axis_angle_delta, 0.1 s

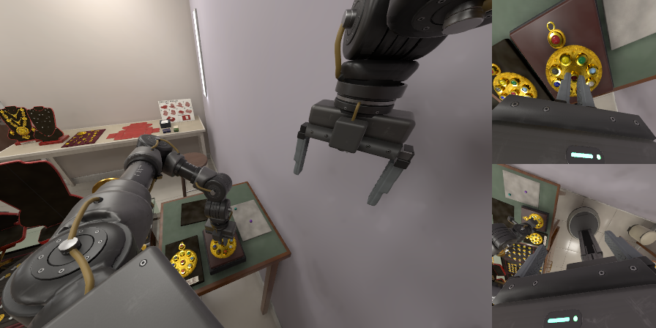R 377 73 539, 0 0 -100, 0 -100 0, 110. L 356 367 71, 1 0 -100, 40 -92 0, 13. Base. Camera 117 54 718, 65 52 -56, 62 -78 0

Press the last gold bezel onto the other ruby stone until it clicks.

right position: 0.2 0.1 -0.1; rotation: -0.47 0.88 0.02 0.1
left position: 0.0 0.0 -1.5; rotation: -0.51 0.86 -0.02 0.4
base: 0.0 0.0 0.0
